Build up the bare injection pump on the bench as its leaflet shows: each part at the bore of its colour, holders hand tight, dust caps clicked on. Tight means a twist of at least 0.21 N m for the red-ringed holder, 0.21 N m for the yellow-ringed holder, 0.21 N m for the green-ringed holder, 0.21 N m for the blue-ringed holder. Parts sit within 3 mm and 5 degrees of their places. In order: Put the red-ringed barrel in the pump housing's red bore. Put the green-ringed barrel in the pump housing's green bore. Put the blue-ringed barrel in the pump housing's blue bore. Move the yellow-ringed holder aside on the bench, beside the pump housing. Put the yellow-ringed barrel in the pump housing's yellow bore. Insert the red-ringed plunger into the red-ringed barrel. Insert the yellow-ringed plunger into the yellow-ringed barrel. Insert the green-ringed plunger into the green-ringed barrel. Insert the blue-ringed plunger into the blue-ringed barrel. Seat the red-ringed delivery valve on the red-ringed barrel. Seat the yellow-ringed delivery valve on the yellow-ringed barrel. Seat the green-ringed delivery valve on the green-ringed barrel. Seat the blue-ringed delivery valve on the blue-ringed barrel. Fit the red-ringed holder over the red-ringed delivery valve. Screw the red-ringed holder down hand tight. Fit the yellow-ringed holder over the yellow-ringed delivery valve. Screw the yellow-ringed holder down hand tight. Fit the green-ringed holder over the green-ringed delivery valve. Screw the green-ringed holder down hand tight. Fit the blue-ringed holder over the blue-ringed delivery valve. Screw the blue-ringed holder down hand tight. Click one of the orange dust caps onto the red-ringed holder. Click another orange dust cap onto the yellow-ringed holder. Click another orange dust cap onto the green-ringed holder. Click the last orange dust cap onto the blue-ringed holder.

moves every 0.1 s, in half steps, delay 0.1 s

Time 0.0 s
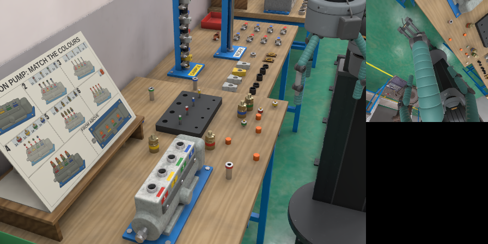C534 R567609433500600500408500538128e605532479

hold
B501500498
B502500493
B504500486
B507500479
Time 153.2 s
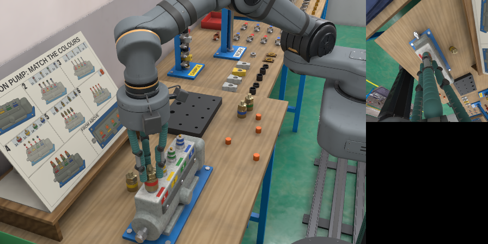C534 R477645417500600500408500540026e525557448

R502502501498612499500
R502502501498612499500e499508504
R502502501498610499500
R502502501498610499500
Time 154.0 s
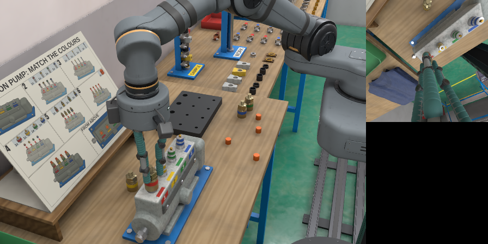C534 R477646417500600500549500587026e525560449

R502502501500610500500
R502500501500610500500
R502500501498610499500
R502500501498610499500
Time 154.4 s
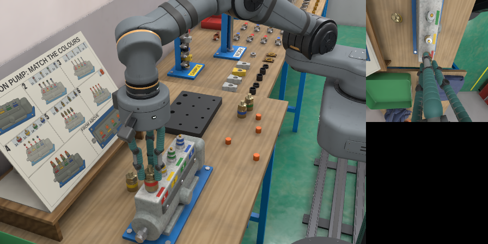C534 R477646417499600500594501533026e525561449

R502500501501610498500
R500500500501612498500e496516499
R502500501499610497500
R502500501498598499500
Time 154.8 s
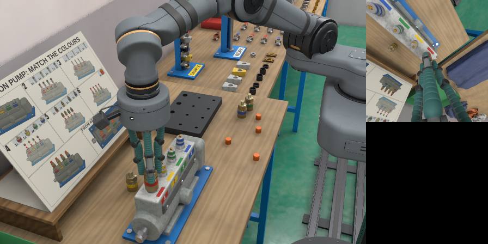C534 R477646417499600500588501453026e525562450

R502500501500580500500
R502500501500546500500
hold
hold
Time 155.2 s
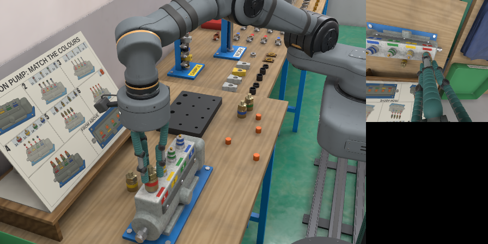C534 R477646417499600500548500412026e526564450

hold
R502502501500500500514
R502502501501500498511
hold
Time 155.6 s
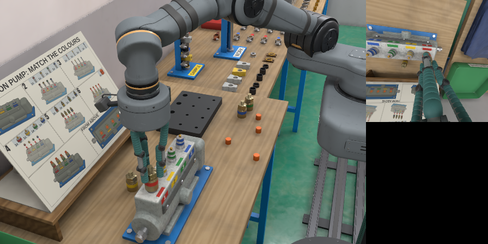C534 R477646417499600500547500412030e525564450

R498500499
R498500499499474502500
R497498501499430502500
R500498500500400500500
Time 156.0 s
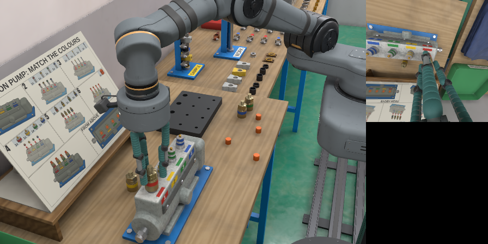C534 R477646417499600500559500419037e525563450

R500500500500390500500
R500500500500388500500
R500500500500388500500e500498500
R500500500500390500500
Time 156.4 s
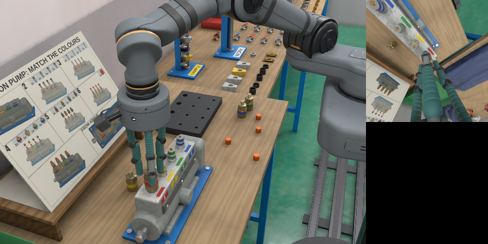C534 R477646417500600500598500478037e525561450

R500500500500390500500
R500498500500390500500
R500500500500390500500
R500500500500388500500
